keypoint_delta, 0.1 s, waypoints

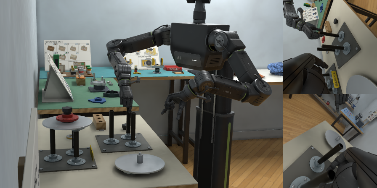R -50 499 1905, 0 100 0, 21 0 -98, 15, tips 13 20 104, 13 57 106, 5 37 60, -8 35 52, -18 34 48. L 131 448 1637, -46 82 -35, 60 0 -80, 61, tips 13 11 103, 13 -89 104, 5 -37 63, -8 -34 56, -18 -33 50. Base. Camera 649, 0 21 98, 100 -2 0

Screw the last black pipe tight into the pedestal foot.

R501499500500501496498501505t500501501i499497499m500499502r500499503l501499503 L500500500503500496498500503t500500500i500500500m500500500r499500500l500500501 B500500500
